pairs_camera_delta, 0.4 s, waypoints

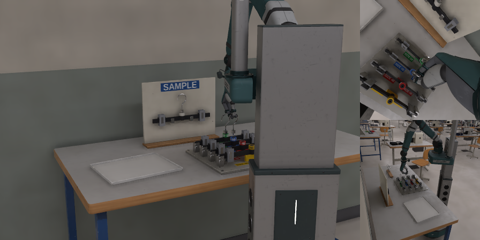R 230 -20 1886, 26 90 -35, -32 42 85, 0, tips 17 42 123, 21 53 125, 5 50 122. Base. Camera 593, -1 -97 -23

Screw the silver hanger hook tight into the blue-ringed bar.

position x=+3 y=+19 z=+4 rotation rx=+0.0 ry=+4.5 rz=+1.0 thumb thumb_x=+1 thumb_y=+3 thumb_z=-1 index index_x=+0 index_y=-4 index_z=-1 middle middle_x=+0 middle_y=+0 middle_z=+0 | base forward=+0 left=+0 turn_left=+0.0
